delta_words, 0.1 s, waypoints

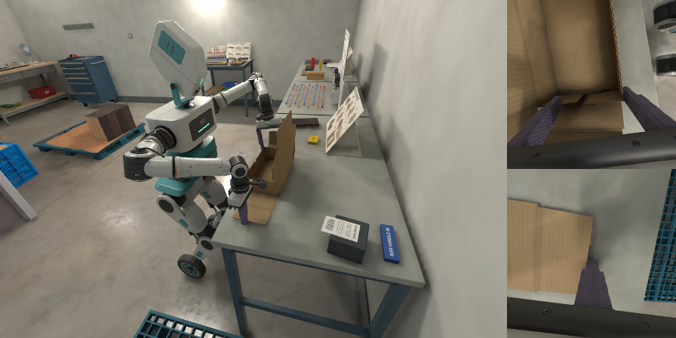R -79 687 640, 0 100 -1, -35 -1 -94, 0. L 69 621 1086, 14 97 -19, -92 20 34, 111. Base. Camera 699, -4 57 82, 100 6 0

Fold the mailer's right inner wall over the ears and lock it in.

R right 5 up 10 away 5 tipaway 1 ccw 1 open 1 L left 4 down 24 away 6 tipaway 2 tipleft 5 close 1 B500500500
